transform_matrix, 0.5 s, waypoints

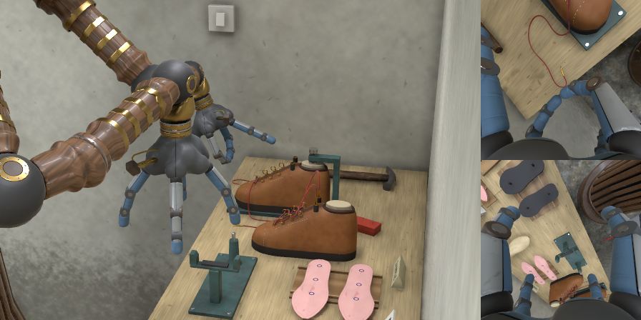R 467 -260 1074, 0 0 -100, 0 100 0, 195, tips 0 -110 179, 109 0 179, 0 109 179, -109 0 179. L 579 496 872, 39 -10 -91, -26 -97 0, 3, tips 0 11 163, 146 0 158, 0 -12 163, -146 0 158. Base. Camera 549 -1653 1790, 3 92 -39, 100 -3 -1
right matrix: -1.000 0.001 -0.002 0.467 0.001 1.000 0.001 -0.260 0.002 0.001 -1.000 1.074; gripper: 0.195; thumb: 0.000 -0.110 0.179; index: 0.109 0.000 0.179; middle: 0.000 0.109 0.179; ring: -0.109 0.000 0.179
left matrix: 0.883 -0.258 0.393 0.579 -0.238 -0.966 -0.101 0.496 0.405 -0.004 -0.914 0.872; gripper: 0.003; thumb: 0.000 0.011 0.163; index: 0.146 0.000 0.158; middle: 0.000 -0.012 0.163; ring: -0.146 0.000 0.158
base: 0.000 0.000 0.000

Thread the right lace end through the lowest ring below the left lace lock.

right matrix: -1.000 0.001 -0.003 0.467 0.001 1.000 0.000 -0.260 0.003 0.000 -1.000 1.074
left matrix: 0.745 -0.608 0.275 0.611 -0.570 -0.794 -0.209 0.474 0.345 -0.001 -0.938 0.810; gripper: 0.012; thumb: 0.000 0.016 0.163; middle: 0.000 -0.016 0.163
